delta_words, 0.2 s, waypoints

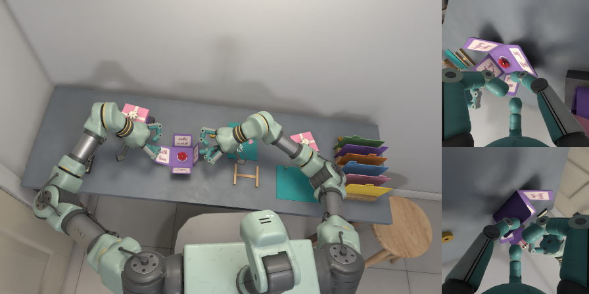R 48 1067 498, -74 67 -12, -63 -74 -25, 10, tips 0 0 147, 17 9 108, -17 10 108. L -106 1067 503, 59 81 -3, -81 59 3, 10, tips 0 0 146, 16 -10 108, -17 -9 108. Base. Camera 1929, 10 90 44, 99 -11 0

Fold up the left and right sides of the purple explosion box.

R right 16 near 1 tipaway 0 open 1t500500500i500500500m500500500 L left 16 open 1t500500500i500500500m500500500 B500500500
